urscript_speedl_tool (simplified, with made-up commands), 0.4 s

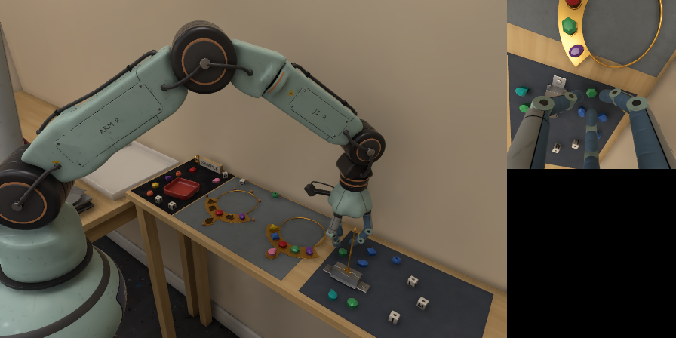R 213 557 633, 0 100 0, 76 0 65, 29, tips 0 -23 147, 20 11 147, -20 11 147. Camera 608, 0 50 86, 100 0 0

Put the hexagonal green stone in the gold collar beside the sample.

speedl(in_tool([-0.009, 0.002, 0.019, 0.00, -0.01, -0.01]), a=5)
rq_move(203)
set_thumb([0.000, 0.000, 0.000])
set_index([0.000, 0.000, 0.000])
set_middle([0.000, 0.000, 0.000])
